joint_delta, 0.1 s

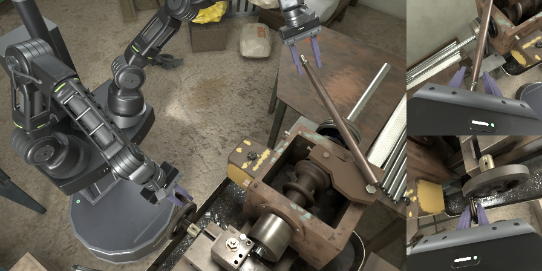R joints 94 -39 99 116 50 42 161, 528 -30 1017, 40 30 -87, 0 -95 -33, 17. L joints 58 26 60 52 -31 77 118, 601 493 1211, 55 -8 -83, -61 -72 -33, 48. Torso joints 538. Camera 823 -312 1912, -37 45 -81, 78 62 0

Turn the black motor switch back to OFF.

R469488440478488551507483 L516461511503522525517500
